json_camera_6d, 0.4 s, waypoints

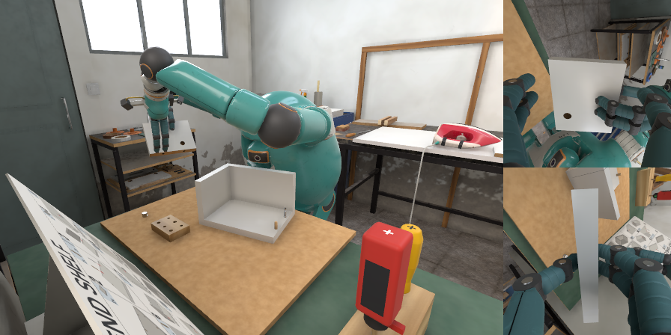R -269 -123 850, 35 86 -37, 35 -49 -80, 12, tips 0 -14 145, 12 15 146, -12 15 147. L -280 -114 774, -31 48 82, -35 -86 37, 120, tips 0 70 146, 12 -68 147, -12 -68 147. Base. Camera 391, -3 -95 -32
{"right": {"position": [-0.269, -0.123, 0.850], "rotation": [0.870, -0.151, 0.470, 0.347, -0.490, -0.800], "gripper": 0.012, "thumb": [0.000, -0.014, 0.145], "index": [0.012, 0.015, 0.146], "middle": [-0.012, 0.015, 0.147]}, "left": {"position": [-0.280, -0.114, 0.774], "rotation": [-0.883, 0.174, -0.436, -0.351, -0.861, 0.368], "gripper": 0.120, "thumb": [0.000, 0.070, 0.146], "index": [0.012, -0.068, 0.147], "middle": [-0.012, -0.068, 0.147]}, "base": [0.000, 0.000, 0.000]}

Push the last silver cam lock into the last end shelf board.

{"right": {"position": [-0.269, -0.123, 0.850], "rotation": [0.870, -0.151, 0.470, 0.346, -0.491, -0.799], "gripper": 0.000, "thumb": [0.000, 0.011, 0.132], "index": [0.012, -0.005, 0.137], "middle": [-0.012, -0.006, 0.138]}, "left": {"position": [-0.267, -0.113, 0.751], "rotation": [-0.803, 0.268, -0.532, -0.488, -0.809, 0.329], "gripper": 0.097, "thumb": [0.000, 0.057, 0.146], "index": [0.012, -0.055, 0.147], "middle": [-0.012, -0.056, 0.147]}, "base": [0.000, 0.000, 0.000]}
